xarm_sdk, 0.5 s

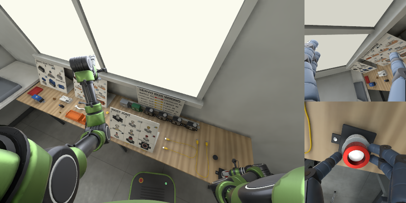R 233 -524 796, 0 -1 -100, 9 -100 1, 48, tips 0 -33 145, 12 32 146, -12 32 146. L 695 444 1285, 86 31 -41, -38 -14 -91, 126, tips 0 75 145, 12 -74 147, -12 -74 147. Base. Camera 107 7 1781, 59 6 -81, 11 -99 0
right.set_servo_cartesian([233.1, -523.9, 796.4, 179.6, -0.2, 5.2])
right.set_gripper_position(325)
right.move_thumb(0.0, -33.3, 145.3)
right.move_index(11.5, 32.2, 146.1)
right.move_middle(-11.5, 31.8, 146.4)
left.set_servo_cartesian([695.1, 443.6, 1284.9, -113.9, 0.0, -69.9])
left.set_gripper_position(850)
left.move_thumb(0.0, 75.2, 145.4)
left.move_index(11.5, -74.1, 146.5)
left.move_middle(-11.5, -74.1, 146.5)
base.move(0.0, 0.0, 0.0)

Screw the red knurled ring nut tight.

right.set_servo_cartesian([231.4, -524.9, 796.8, 180.3, 0.3, 73.1])
right.set_gripper_position(328)
right.move_thumb(0.0, -33.1, 145.3)
right.move_index(11.5, 32.5, 146.1)
right.move_middle(-11.5, 31.6, 146.3)
left.set_servo_cartesian([695.0, 443.8, 1284.8, -114.0, -0.1, -69.9])
base.move(0.0, 0.1, 0.0)
